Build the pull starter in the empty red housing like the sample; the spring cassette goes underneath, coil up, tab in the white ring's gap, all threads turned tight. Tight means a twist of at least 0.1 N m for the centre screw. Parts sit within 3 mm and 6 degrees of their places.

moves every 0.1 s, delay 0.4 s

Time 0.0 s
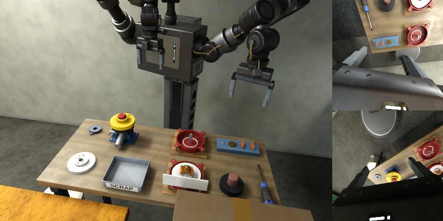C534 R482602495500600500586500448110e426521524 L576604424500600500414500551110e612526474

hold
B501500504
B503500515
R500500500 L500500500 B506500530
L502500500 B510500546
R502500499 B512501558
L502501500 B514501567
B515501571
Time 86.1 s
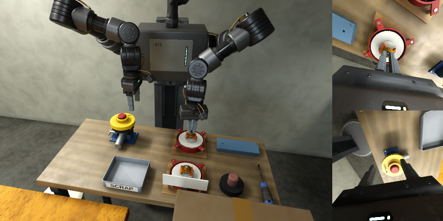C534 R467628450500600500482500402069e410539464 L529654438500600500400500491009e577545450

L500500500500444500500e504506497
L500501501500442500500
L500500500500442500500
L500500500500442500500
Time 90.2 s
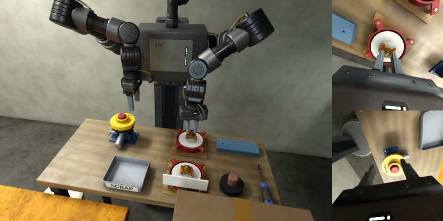C534 R467628450500600500481500402069e410539464 L529655438500600500400500492020e577546450

L511453511
L512461512500500500525
L510472509
L506485505
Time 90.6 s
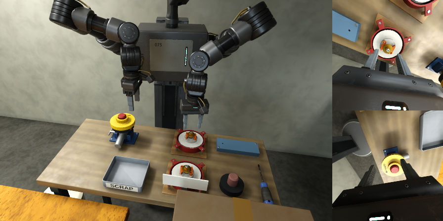C534 R467628450500600500481500402069e410539464 L530645439500600500400500492051e579539454

L502494502
hold
L500500500
hold
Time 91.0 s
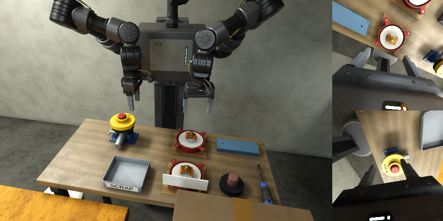C534 R467628450500600500482500402069e410539464 L534629443500600500400500492090e586528463

hold
hold
hold
hold
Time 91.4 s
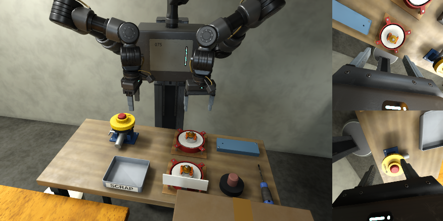C534 R467628450500600500482500402069e410539464 L534628443500600500400500492090e586527464

hold
hold
hold
hold
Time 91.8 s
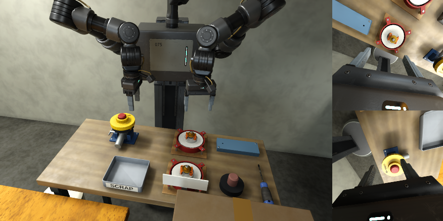C534 R467628450500600500482500402069e410539464 L535628443500600500400500492090e586527464

hold
hold
hold
hold
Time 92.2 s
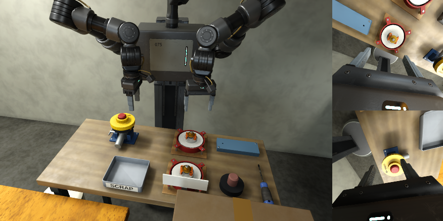C534 R467628450500600500482500402069e410539464 L535628443500600500400500492090e586527464

done
